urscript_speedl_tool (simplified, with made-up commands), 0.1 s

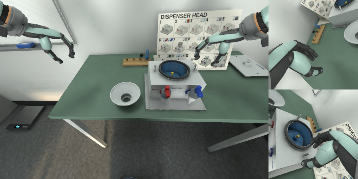R 258 212 325, -2 100 5, -67 -5 74, 45, tips 12 10 105, 20 68 105, 5 68 106. L -254 168 311, 0 100 0, -55 0 -83, 28, tips 12 -19 105, 20 -59 105, 6 -60 106. Base. Camera 389, -4 75 66, 100 5 0

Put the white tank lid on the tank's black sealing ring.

right: speedl(in_tool([0.012, 0.006, -0.006, 0.00, 0.00, 0.00]), a=5)
right: rq_move(113)
right: set_thumb([0.000, 0.000, 0.000])
right: set_index([0.000, 0.000, 0.000])
right: set_middle([0.000, 0.000, 0.000])
left: speedl(in_tool([-0.008, 0.010, 0.001, 0.02, 0.01, 0.00]), a=5)
left: rq_move(166)
left: set_thumb([0.000, 0.000, 0.000])
left: set_index([0.000, 0.000, 0.000])
left: set_middle([0.000, 0.000, 0.000])
set_base([0.020, -0.027, 0.00])
